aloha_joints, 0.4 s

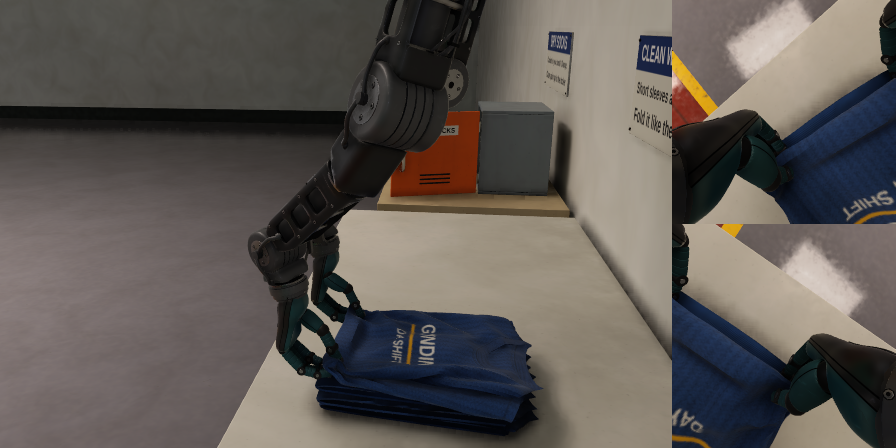R joints 8 3 -44 48 20 -65 32, 234 -77 879, -78 -1 -62, 62 0 -78, 4, tips 19 39 124, 20 59 125, 3 57 124, -13 53 122. L joints 10 12 -51 53 30 -64 33, 235 123 880, -79 0 -62, -62 1 79, 3, tips 15 -41 123, 21 -59 125, 5 -58 125, -12 -56 122. Torso joints 765. Base. Camera 1 1147 1419, 21 -94 -27, -98 -22 0
[0.175, 0.206, -0.898, 0.925, 0.522, -1.110, 0.568, 0.03, 0.015, -0.041, 0.123, 0.021, -0.059, 0.125, 0.005, -0.058, 0.125, -0.012, -0.056, 0.122, 0.148, 0.054, -0.764, 0.841, 0.344, -1.133, 0.551, 0.04, 0.019, 0.039, 0.124, 0.020, 0.059, 0.125, 0.003, 0.057, 0.124, -0.013, 0.053, 0.122, 0.765, 0.000, 0.000, 0.000]

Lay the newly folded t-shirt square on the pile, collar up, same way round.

[0.178, 0.201, -0.897, 0.911, 0.522, -1.104, 0.563, 0.00, 0.018, -0.065, 0.111, 0.020, -0.043, 0.119, 0.005, -0.051, 0.121, -0.012, -0.054, 0.122, 0.152, 0.051, -0.764, 0.833, 0.344, -1.128, 0.550, 0.00, 0.019, 0.066, 0.111, 0.020, 0.041, 0.118, 0.004, 0.051, 0.121, -0.013, 0.053, 0.122, 0.764, 0.000, 0.000, 0.000]
